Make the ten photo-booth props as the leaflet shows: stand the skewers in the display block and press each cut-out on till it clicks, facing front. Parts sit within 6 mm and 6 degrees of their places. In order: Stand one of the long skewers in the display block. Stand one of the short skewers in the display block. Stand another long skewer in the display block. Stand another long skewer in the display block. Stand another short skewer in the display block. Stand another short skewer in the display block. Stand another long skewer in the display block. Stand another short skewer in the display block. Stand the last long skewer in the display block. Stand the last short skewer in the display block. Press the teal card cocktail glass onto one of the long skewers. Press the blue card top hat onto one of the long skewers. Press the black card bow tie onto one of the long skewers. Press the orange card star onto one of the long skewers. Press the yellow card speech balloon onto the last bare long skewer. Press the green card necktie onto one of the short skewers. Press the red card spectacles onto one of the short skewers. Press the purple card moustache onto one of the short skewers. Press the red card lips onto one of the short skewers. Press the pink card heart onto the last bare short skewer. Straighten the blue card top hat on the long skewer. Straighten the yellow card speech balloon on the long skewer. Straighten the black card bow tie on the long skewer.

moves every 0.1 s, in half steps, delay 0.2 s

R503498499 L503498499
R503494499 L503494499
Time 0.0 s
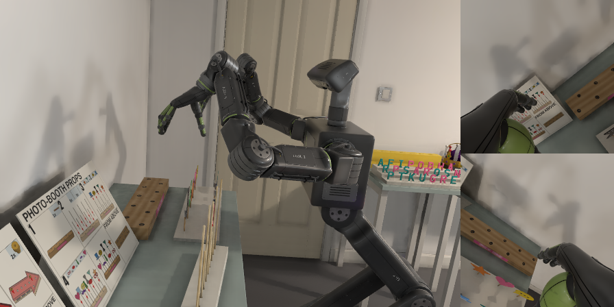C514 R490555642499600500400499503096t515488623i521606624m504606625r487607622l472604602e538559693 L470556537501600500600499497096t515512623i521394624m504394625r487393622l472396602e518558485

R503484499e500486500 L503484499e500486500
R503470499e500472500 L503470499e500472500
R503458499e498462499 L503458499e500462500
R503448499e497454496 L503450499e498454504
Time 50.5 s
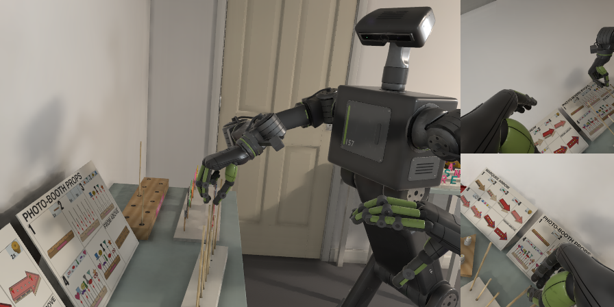C514 R496581475481597483407477472006t514533624i516558626m504551622r490540566l478538559e512560564 L562563388426562528558579478096t515512623i521394624m504394625r487393622l472396602e670554411

R507520499
R509516500
R505510503
hold
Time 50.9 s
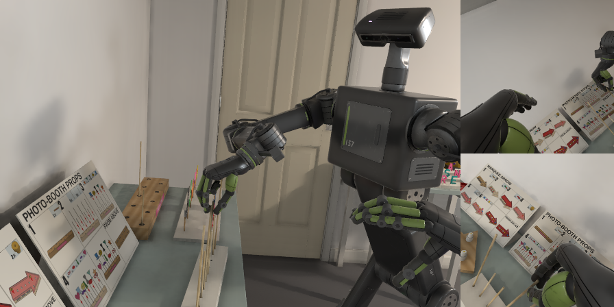C514 R497587474481597483407477472006t514533624i516558626m504551622r490540566l478538559e513562564 L562563388426562528558579478096t515512623i521394624m504394625r487393622l472396602e670554411

R501498503
hold
Rt500501500
Rt501507498
hold
Rt501507498
Rt501505499
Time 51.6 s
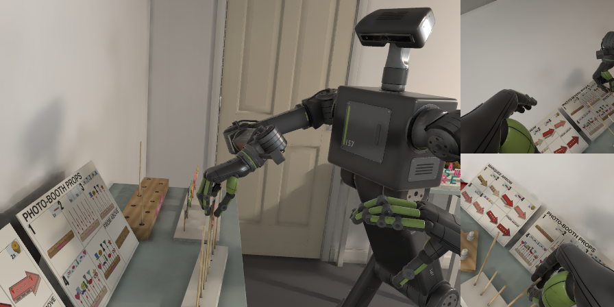C514 R497589474481597483407477472005t514535624i516558626m504551622r490540566l478538559e513563564 L562563388426562528558579478096t515512623i521394624m504394625r487393622l472396602e670554411

Rt501504499
Rt501504499
Rt500504499i500499500
hold
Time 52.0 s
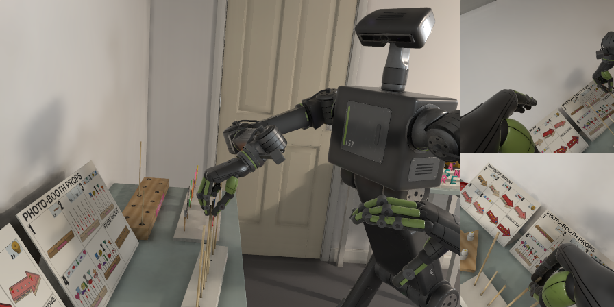C514 R497589474481597483407477472000t516542622i516558626m504551622r490540566l478538559e513563564 L562563388426562528558579478096t515512623i521394624m504394625r487393622l472396602e670554411

Rt500502500
hold
Rm500498499
hold
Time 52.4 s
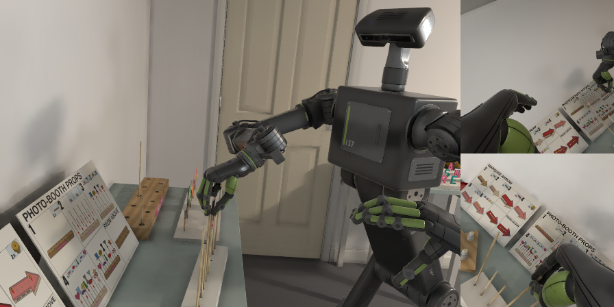C514 R497589474481597483407477472000t516543622i516559627m504551622r490540566l478538559e513563564 L562563388426562528558579478096t515512623i521394624m504394625r487393622l472396602e670554411

hold
R500488500
R497474496
R493456496
R484440500
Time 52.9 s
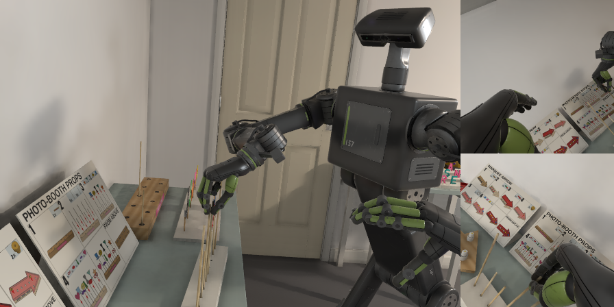C514 R497587474481597483407477472000t516543622i516559627m504550622r490540566l478538559e513562564 L562563388426562528558579478096t515512623i521394624m504394625r487393622l472396602e670554411

R465436518
R445440539
R435446558e483464552
R432450568500500500500
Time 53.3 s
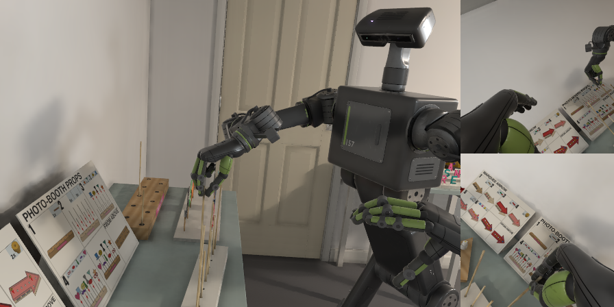C514 R491575475481597483407477472000t516543622i516559627m504550622r490540566l478538559e511557563 L562563388426562528558579478096t515512623i521394624m504394625r487393622l472396602e670554411

R435456574
R436462577
R438462578
R439464581
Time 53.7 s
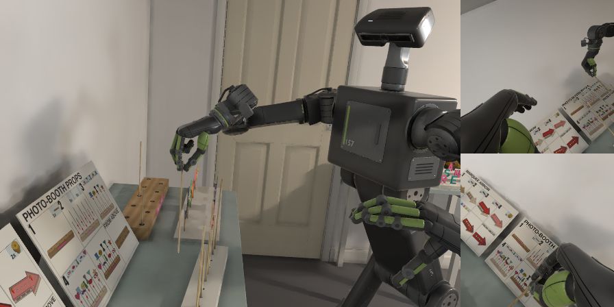C514 R476565490481597483407477472000t516543622i516559627m504550622r490540566l478538559e508551577 L561563389427562528558579478096t515512623i521394624m504394625r487393622l472396602e670554411

R438468582e505478566
R439470583
R441472584
R440474586
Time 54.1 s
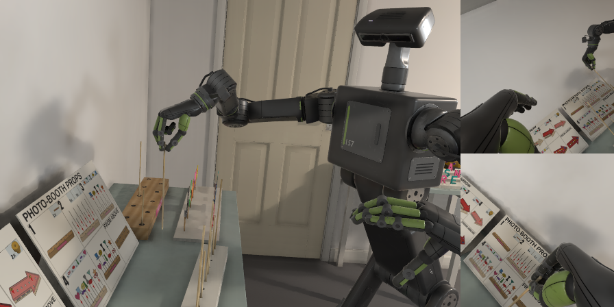C514 R462558507481597483407477472000t516543622i516559627m504550622r490540566l478538559e509547591 L562563388426562528558579478096t515512623i521394624m504394625r487393622l472396602e670554411

R440476586
R441478589
R444482588
R445486591
